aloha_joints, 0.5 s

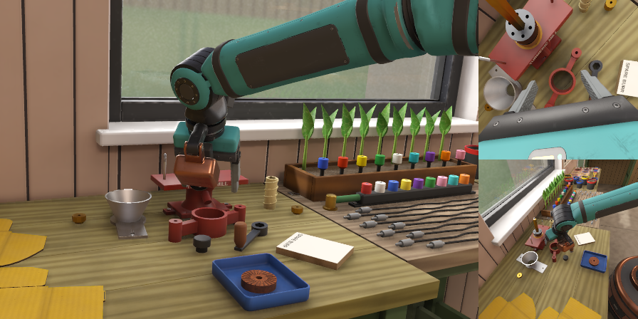R joints -28 8 100 -25 60 -113, 733 263 98, 39 -22 -90, -49 -87 0, 85. Camera -184 552 372, 91 -34 -23, -34 -94 7
[-0.488, 0.135, 1.740, -0.445, 1.049, -1.964, 0.77]

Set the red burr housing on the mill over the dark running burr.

[-0.494, 0.129, 1.813, -0.454, 0.973, -1.956, 0.77]
